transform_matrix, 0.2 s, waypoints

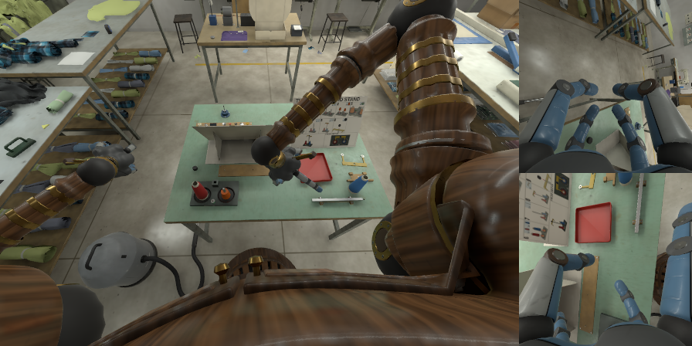R 461 -218 250, 24 -46 -85, -52 68 -51, 61, tips 0 -40 178, 143 0 160, -1 41 179, -146 0 158. L 662 482 267, 73 30 -61, 44 47 77, 44, tips 0 32 179, 32 0 178, 0 -32 179, -32 0 179. Base. Head -11 58. Camera 103 -12 867, 51 -10 -85, -20 -98 0
right matrix: -0.820 -0.519 0.241 0.461 -0.568 0.683 -0.460 -0.218 0.074 -0.514 -0.855 0.250; gripper: 0.061; thumb: 0.000 -0.040 0.178; index: 0.143 0.000 0.160; middle: -0.001 0.041 0.179; ring: -0.146 0.000 0.158
left matrix: -0.514 0.444 0.734 0.662 0.832 0.466 0.301 0.482 -0.209 0.765 -0.609 0.267; gripper: 0.044; thumb: 0.000 0.032 0.179; index: 0.032 0.000 0.178; middle: 0.000 -0.032 0.179; ring: -0.032 0.000 0.179
base: 0.000 0.000 0.000
head: -0.200 1.020

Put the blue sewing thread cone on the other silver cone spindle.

right matrix: -0.742 -0.654 0.147 0.451 -0.620 0.586 -0.521 -0.318 0.255 -0.478 -0.841 0.248; index: 0.146 0.000 0.158; ring: -0.145 0.000 0.159
left matrix: -0.515 0.444 0.734 0.662 0.832 0.466 0.301 0.482 -0.208 0.765 -0.609 0.267; thumb: 0.000 0.033 0.179
base: 0.000 0.001 0.000
head: -0.215 1.022
